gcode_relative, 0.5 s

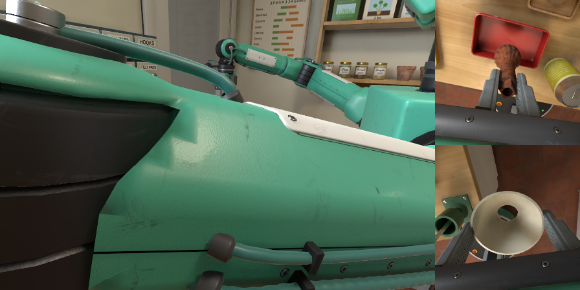R 615 -311 263, 1 1 -100, -6 -100 -1, 89. L 619 259 163, -1 1 -100, 1 -100 -1, 21. Camera 257 563 412, 38 -87 -33, -91 -41 3

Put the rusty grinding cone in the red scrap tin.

T1 G91 G1 X-0.1 Y-0.1 Z0.0 A0.0 B0.0 C0.0 S78.8
T2 G91 G1 X17.7 Y-1.8 Z-23.5 A0.0 B0.0 C0.0 S0.0
